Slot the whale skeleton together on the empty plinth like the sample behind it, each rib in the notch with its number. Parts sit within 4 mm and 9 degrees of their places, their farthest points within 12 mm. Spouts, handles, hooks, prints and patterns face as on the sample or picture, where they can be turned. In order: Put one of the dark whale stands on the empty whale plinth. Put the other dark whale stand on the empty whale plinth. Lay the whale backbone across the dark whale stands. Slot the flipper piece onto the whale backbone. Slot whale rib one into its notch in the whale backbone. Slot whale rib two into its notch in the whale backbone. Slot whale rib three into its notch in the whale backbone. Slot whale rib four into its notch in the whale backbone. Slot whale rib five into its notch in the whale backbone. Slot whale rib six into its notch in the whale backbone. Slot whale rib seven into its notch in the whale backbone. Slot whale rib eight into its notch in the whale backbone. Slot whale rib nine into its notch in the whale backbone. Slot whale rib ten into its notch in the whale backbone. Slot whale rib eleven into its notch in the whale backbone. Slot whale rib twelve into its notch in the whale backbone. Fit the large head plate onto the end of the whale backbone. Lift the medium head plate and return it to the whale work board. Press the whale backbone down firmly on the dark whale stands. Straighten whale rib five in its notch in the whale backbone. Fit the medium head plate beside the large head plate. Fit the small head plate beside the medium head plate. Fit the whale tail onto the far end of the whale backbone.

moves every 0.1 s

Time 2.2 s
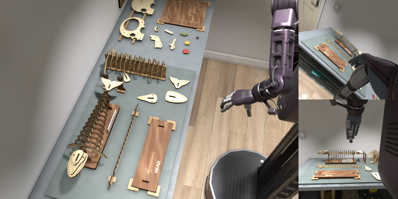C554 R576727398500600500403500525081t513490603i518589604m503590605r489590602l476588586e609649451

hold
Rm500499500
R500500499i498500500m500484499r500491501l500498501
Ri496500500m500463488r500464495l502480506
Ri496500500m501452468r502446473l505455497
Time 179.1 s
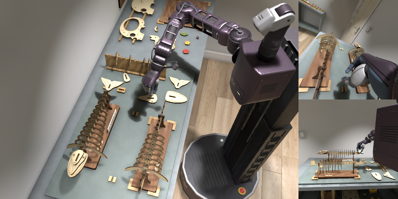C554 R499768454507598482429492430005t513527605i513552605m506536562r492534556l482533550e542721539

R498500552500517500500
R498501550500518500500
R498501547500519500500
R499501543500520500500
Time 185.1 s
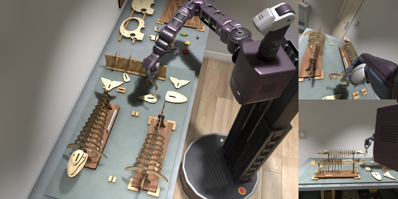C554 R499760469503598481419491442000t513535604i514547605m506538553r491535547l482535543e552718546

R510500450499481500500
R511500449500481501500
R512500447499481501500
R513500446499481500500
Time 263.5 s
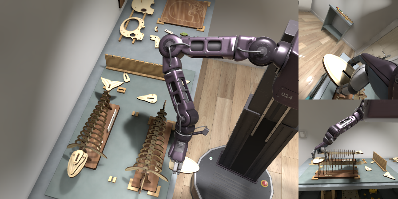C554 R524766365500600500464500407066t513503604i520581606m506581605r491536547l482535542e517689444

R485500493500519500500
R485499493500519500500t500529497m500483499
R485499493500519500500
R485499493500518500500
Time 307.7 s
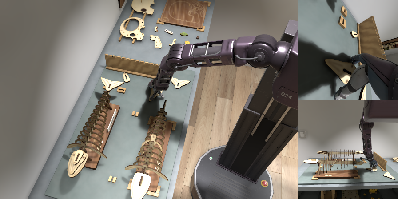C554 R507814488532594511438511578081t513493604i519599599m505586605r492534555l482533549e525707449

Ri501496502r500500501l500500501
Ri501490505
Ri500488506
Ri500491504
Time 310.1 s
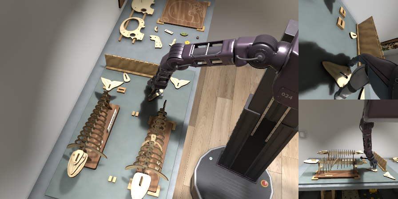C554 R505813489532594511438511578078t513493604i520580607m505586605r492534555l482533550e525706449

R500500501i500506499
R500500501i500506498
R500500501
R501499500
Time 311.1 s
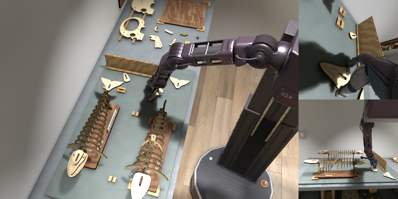C554 R505812490532594511438512578066t513501605i520579607m505580605r492534555l482533550e525706450

R501475498t500510500m500488500
R501463497t500511500i500492499m500488500
R500454495t500513500i500488500m500488500
R499449494t500512500i500487500m500488500
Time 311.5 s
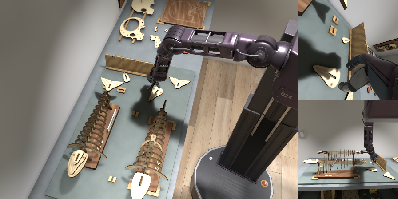C554 R504796489532594511438511578039t513515605i520568605m505565606r492534555l482533550e522690455

R498448494t500510500i500488500
R498449493t500503500i500495500m500494500
R497451487499499500500t500503500i500495500m500496500
R496453480499498501500t500502499i500499500m500498499
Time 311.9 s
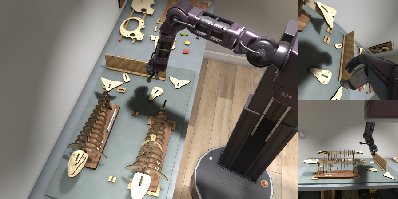C554 R502775485531594511437512577025t513521605i520559605m505558606r492534555l482533550e525669465

R496461469499496502500t500509498i500495499m500495498r500500499l500500499
R495470459498494503500t500503500i500499500m500498500r499500500l500500501e510482510
R494482452498493503500t501508498i500496499m500495499r500500499l500500499e504494504
R494492449498493504500t500496501i500500501m500502501r500500501l500500501e499505500
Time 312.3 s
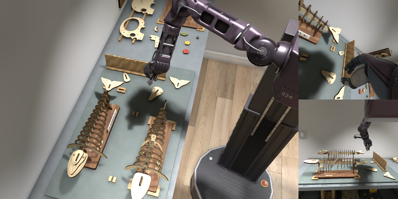C554 R500764469526596511430510571015t513527603i520556605m505554604r491534555l482533549e529660469

R495498447498492504500e493511493
R494499446497492504500e492513492
R495499447497492504500
R495499447497491504500
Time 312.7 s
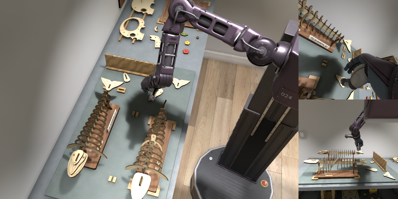C554 R496764447518598510422508562022t513522605i520557606m505557605r492534556l482533550e526665466

R495499448498491504500
R495499447498492505500
R495499447497492505500
R495499447497492505500
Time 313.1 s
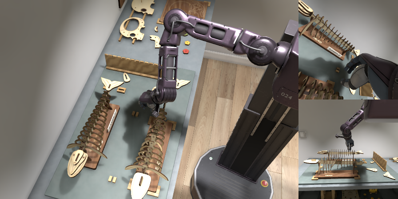C554 R494763425511599509414505552022t513522605i520557606m505557605r492534556l482533550e522673460

R495498448497492504500
R495499449497492504500
R496499453498492504500e491516476
R497499459498493504500e491509473
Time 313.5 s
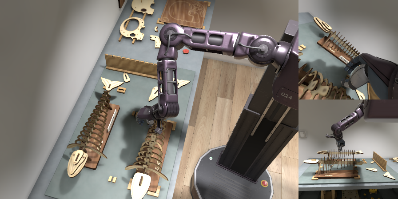C554 R491763407505600507410502543022t513522605i520557606m505557605r492534556l482533550e518681450

R496498461498494504500e491502471
R496498457498493504500e492503469
R495499451498492504500e493506465
R496501448498493504500e495509462
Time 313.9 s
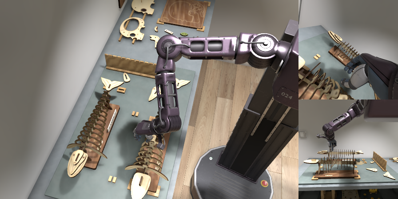C554 R489763386498600504405497532022t513522605i520557606m505557605r492534556l482533550e514683437

R497503447498494503500e496505456
R499505448498496503500e498501451
R499507449498497502500e501500449
R500510451499498501500
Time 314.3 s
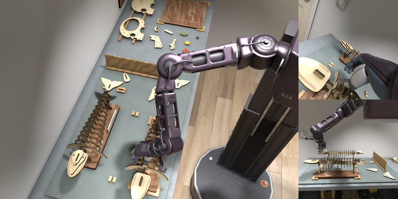C554 R487765364495600502404495527022t513522605i520557606m505557605r492534556l482533550e513685416

R501513456
R502518469
R501521483
R501522495
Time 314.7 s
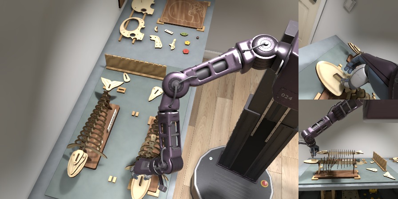C554 R487774353495600502404495527022t513522605i520557606m505557605r492534556l482533550e517691402

R501521500
R501518501
R502513500
R502506500
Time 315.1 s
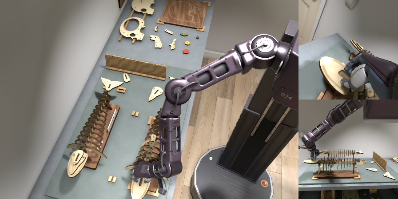C554 R487781353495600502404495527022t513522605i520557606m505557605r492534556l482533550e519696399

hold
hold
R501499501
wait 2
R500499500
hold
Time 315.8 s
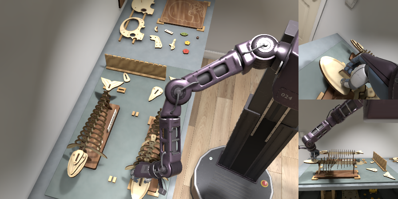C554 R487781353495600501404495527022t513522605i520557606m505557605r492534556l482533550e520696399

hold
Rt500502500i500498500m500499500
Rt500506500i500493500m500495500
hold
Rt500505500i500493500m500495500
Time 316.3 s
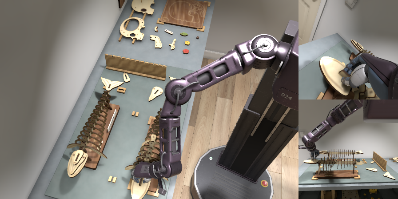C554 R487781353495600501404495527012t513527605i520551606m505552605r492534556l482533550e520696399

Rt500505500i500493499m500495500
Rt500505500i500493500m500495500
Rt500505500i500493500m500495500
Rt500505500i500499499m500495500
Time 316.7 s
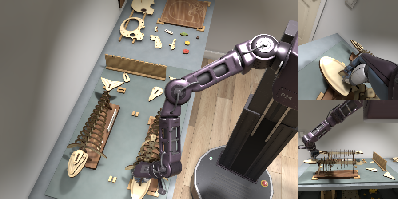C554 R487781353495600501404495527004t513531605i521546607m505547606r492534556l482533550e520696399

Rt500500499m500495500
Rt500506498i499494498m500498499r500500499
Rt501514495i498489497m500495497r500500498l501500498
Rt502522491i497486495m499492494r500500497
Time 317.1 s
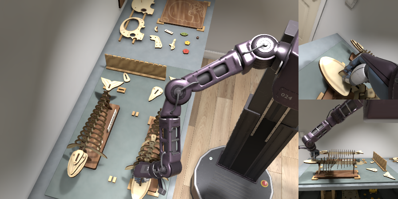C554 R487781353495600501404495527002t513531605i521545606m505546605r492534555l482533549e520696399

Rt502523490i496486495m499491494
Rm499491495r500500498l501500498
Rr500500498
Rm500492496r500500498l500500498
Rr500500498l500500498
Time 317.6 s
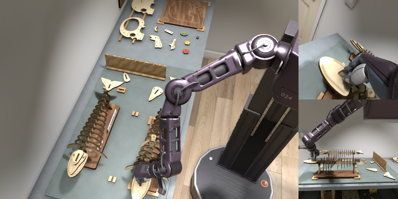C554 R487781353495600501404495527001t513532605i523544606m505545605r492534552l483533547e520696399

hold
Rt503522490i494487494r500500498l500500498
hold
R501499498
R501499497i495486494r500501498l500501499
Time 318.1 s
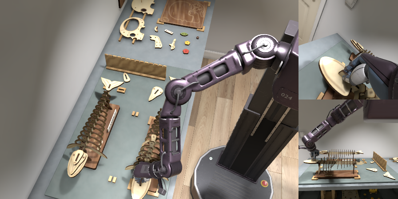C554 R487781353495600501404495527001t513532605i521545606m506545605r492534549l482533544e520696399

R501499497
R502500497
hold
R502501498
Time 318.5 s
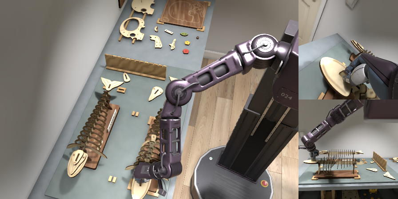C554 R487781352495600501404495527001t511532604i518545606m506545605r492534548l482534544e520696398

R502503499
hold
hold
hold
R501500501
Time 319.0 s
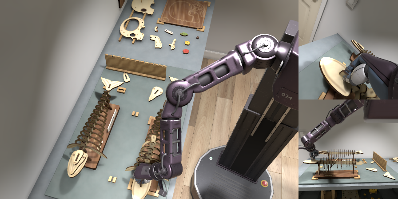C554 R487781351495600501404495526000t511532604i518545606m506546605r492534548l482534544e520697398

R501498501
R500497501
R500496500
hold
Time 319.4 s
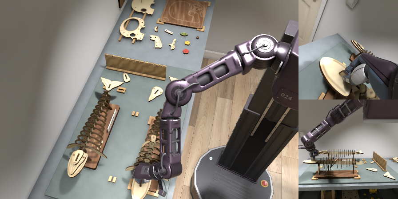C554 R487780351495600502404495527001t512532604i518545606m506545605r492534548l482534544e520696398

R501498498
R501500498
R501501498
R501502500
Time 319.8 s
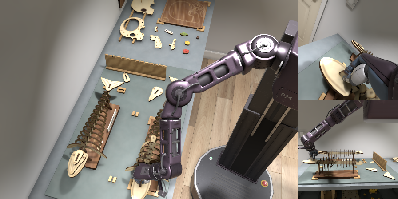C554 R487781351495600501404495527001t511532604i518545606m506545605r492534548l482534544e520697397

R501502500t506522491m498491495r500501499l500501499
R502501501
R502501501
hold
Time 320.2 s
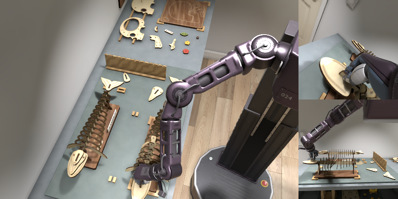C554 R487782351495600501404495527001t512532605i518545606m504545605r492535547l482535543e521697397

Rm501492496r499501500
hold
hold
hold
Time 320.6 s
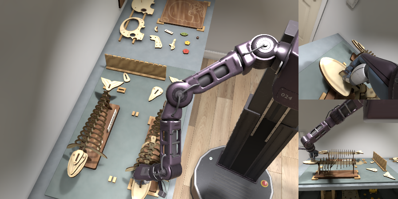C554 R487782351495600501404495526001t512532605i518545606m505546605r491536547l482535543e521697397

R502500501500500501500
R503501501500500502500t504522490i499486494m499491495
R504502501501500502500
R504502502501500502500
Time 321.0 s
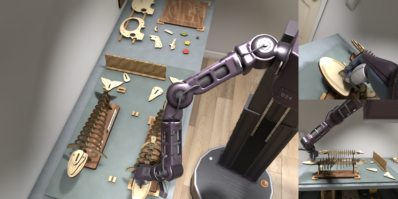C554 R487783351493600502404492526000t513532605i521545606m505546605r491536547l482535543e521698397

R503502502501500502500i497488495e502500496
R503502501500500502500
R503502501500500502500
R502503501
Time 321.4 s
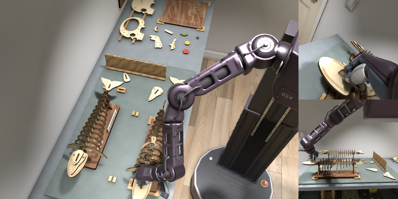C554 R488783351490599502404490526000t514533604i523545606m505546605r491536547l482535543e522698396

Rt502521491
hold
hold
R502502502501500501500
R502501503501500502500
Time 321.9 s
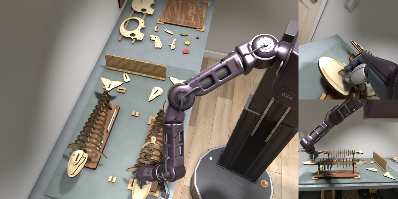C554 R488783351489599503404489526000t514533604i523545606m505546605r491536547l482535543e522698395

R503501504501500502500
R503501505501500502500
hold
hold
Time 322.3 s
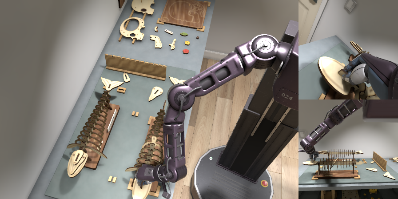C554 R488783351487599504404486526000t515533604i523545606m505546605r491536547l482535543e522698395

Rt500520491i494487495
hold
hold
R502501504i496485494
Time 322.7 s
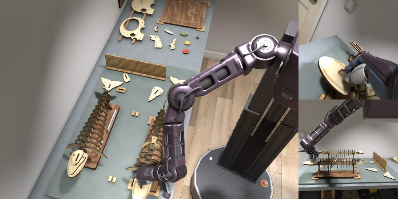C554 R488783352487599504404486526000t515533604i521546607m505546605r491536547l482535543e522698395

R502502505
hold
R502501504t497521491i492488495m500491496
hold
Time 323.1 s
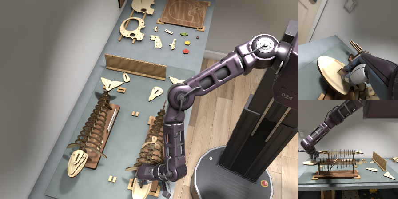C554 R488783352487599503404486526001t516533604i524545606m505546605r491536547l482535543e522699396

hold
Rt497520491i495485494
hold
hold
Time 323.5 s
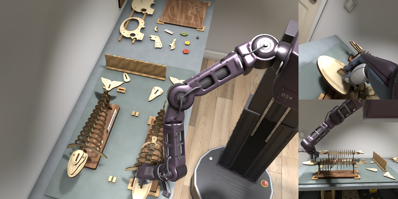C554 R488783353487599504405486526000t516532604i525545606m505546605r491536547l482535543e522699396

R501501503
hold
R501501503500500499500
R501500502
R501500501500500499500
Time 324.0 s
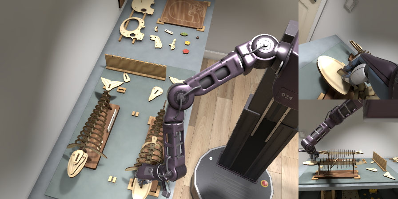C554 R488783352488599503404487527000t515532605i525544606m505545605r491536547l482535543e522698396

R501500501
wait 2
Rt498511496i495493497m500496498
Rt501500500i501500500m500499500
Rt500498500i500502501m500502500
Rt500496500i500504501m500504500
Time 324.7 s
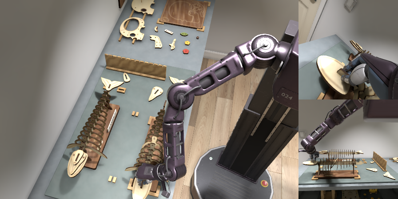C554 R488784353488599504404488527005t516529605i525546607m506547605r491536547l482535543e522698396

Rt499490499i498512499m500511499r500500501l500500501
R501499500t498485499i497515497m500513500r500499504l501498503
Rt497486499i497509498m500509500r500499503l500499503
Rt498492500i498506499r500498505l501498505
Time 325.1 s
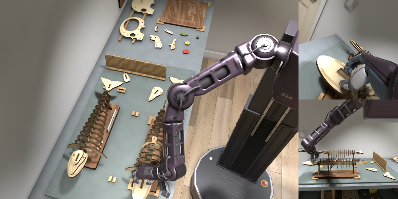C554 R488784353488599504404488527030t513516604i521558605m506559605r491535550l482534545e522699396

Rt499500500r500500503
Rt500505500i499500500r500501503l501499503
R501499499499500498500t500505500r500500502
R501499498498500496500l500500501
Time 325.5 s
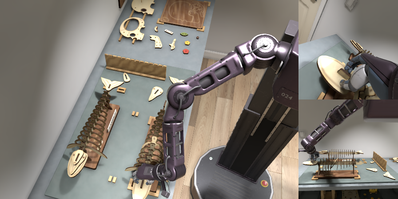C554 R488784352490599503404490527027t513519604i520559605m506559605r491535554l482533549e522698396

R500499498498500494500l500500501
R500499497498500493500r500499501
R501499498499500493500
hold
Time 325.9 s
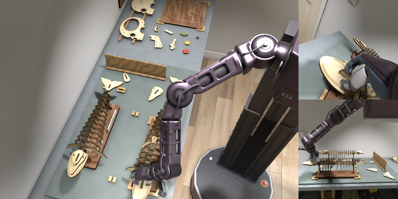C554 R488784351500600501404499527027t513520604i520559605m506559605r491534555l482533550e521698397

R501500500
R501502500
R502504500
R502504500
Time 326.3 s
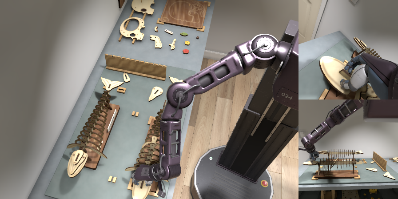C554 R488784351500600501404499527026t513520604i520558605m506559605r491534555l482533550e521698397

Rt500504500i499499500m500498500
Rt500510498i499496499m499495499r500501498l500501498
Rt501516496i499493498m499492498r500500497l501500498
Rt501513497
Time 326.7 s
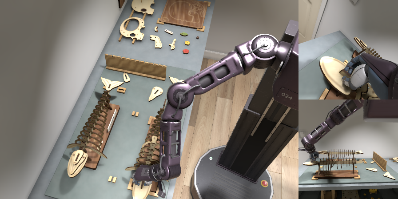C554 R488785351500600501404499527011t513530602i519554604m505553603r491534553l482533548e521699397

Rt500504499i500498500m500498500r500500498l501500498
Rt500498501r500500498
Rt499495502r500500498l500500498
R501501500t499492502i501504501m500505501r500500498l500500498
